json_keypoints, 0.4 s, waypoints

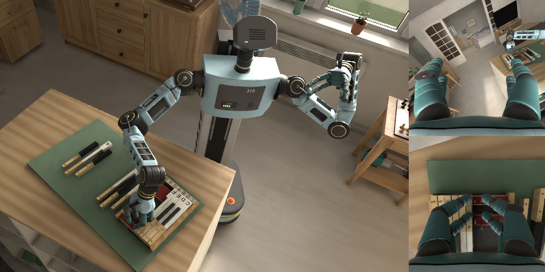R 583 -410 72, 26 -25 -93, -70 -72 0, 16, tips 19 -16 131, 19 16 131, -19 17 131, -19 -16 131. L 278 258 440, 74 -67 -8, -63 -65 -42, 112, tips 19 66 131, 19 -66 131, -19 -66 131, -19 66 131. Base. Camera 1108 -341 1184, -63 14 -76, 8 99 12
{"right": {"points": [552.6, -379.5, 183.8, 595.7, -396.8, 71.7, 571.0, -422.4, 71.8], "thumb": [18.8, -16.0, 130.8], "index": [18.6, 15.8, 131.1], "middle": [-18.6, 16.6, 130.9], "ring": [-18.6, -16.2, 130.7]}, "left": {"points": [189.2, 338.0, 449.2, 236.9, 215.2, 411.9, 319.7, 301.1, 467.6], "thumb": [18.6, 66.1, 131.0], "index": [18.6, -66.2, 131.0], "middle": [-18.6, -66.2, 131.0], "ring": [-18.6, 66.2, 131.0]}, "base": [0.0, 0.0, 0.000]}

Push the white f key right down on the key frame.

{"right": {"points": [534.9, -383.4, 199.5, 585.3, -406.9, 91.7, 560.2, -432.9, 91.6], "thumb": [18.8, -16.6, 130.6], "index": [18.6, 15.3, 130.4], "middle": [-18.6, 16.6, 131.0], "ring": [-18.6, -16.7, 130.7]}, "left": {"points": [190.0, 337.5, 449.1, 237.7, 214.7, 411.8, 320.5, 300.6, 467.5]}, "base": [0.2, 0.3, 0.001]}
